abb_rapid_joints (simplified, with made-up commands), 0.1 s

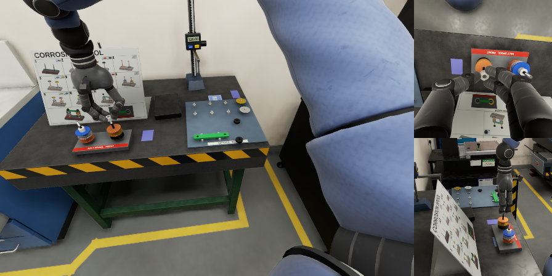R joints 123 9 -115 95 -68 30 99, 754 86 137, 1 0 -100, 25 97 0, 6, tips 0 -16 176, 15 13 178, -15 13 178. Torso joints 510. Base. Camera 133 -34 530, 67 -27 -69, -38 -93 0
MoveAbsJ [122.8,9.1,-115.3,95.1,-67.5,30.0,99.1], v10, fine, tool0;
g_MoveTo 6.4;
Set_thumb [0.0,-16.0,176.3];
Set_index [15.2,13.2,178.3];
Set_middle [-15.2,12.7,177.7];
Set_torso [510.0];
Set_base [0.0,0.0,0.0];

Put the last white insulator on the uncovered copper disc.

MoveAbsJ [121.1,9.2,-115.5,95.6,-66.9,28.0,99.5], v150, fine, tool0;
g_MoveTo 0.0;
Set_thumb [0.0,-7.7,173.2];
Set_index [15.2,3.5,174.4];
Set_middle [-15.2,6.3,175.2];
